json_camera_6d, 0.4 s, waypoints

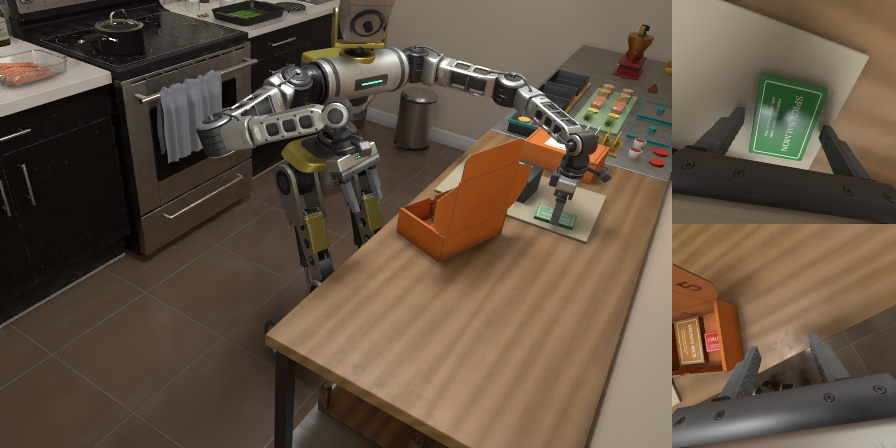R 69 -54 1286, 31 89 33, -76 44 -48, 60. L 616 -33 1571, -7 83 55, -46 46 -76, 92. Base. Camera 1684, 7 -83 -56
{"right": {"position": [0.069, -0.054, 1.286], "rotation": [0.573, 0.102, -0.813, -0.758, 0.445, -0.478], "gripper": 0.060}, "left": {"position": [0.616, -0.033, 1.571], "rotation": [0.884, 0.312, -0.349, -0.462, 0.464, -0.756], "gripper": 0.092}, "base": [0.000, 0.000, 0.000]}

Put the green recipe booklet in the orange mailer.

{"right": {"position": [0.069, -0.054, 1.286], "rotation": [0.573, 0.102, -0.813, -0.758, 0.445, -0.478], "gripper": 0.060}, "left": {"position": [0.616, -0.026, 1.576], "rotation": [0.884, 0.310, -0.350, -0.462, 0.463, -0.756], "gripper": 0.071}, "base": [0.000, 0.000, -0.001]}
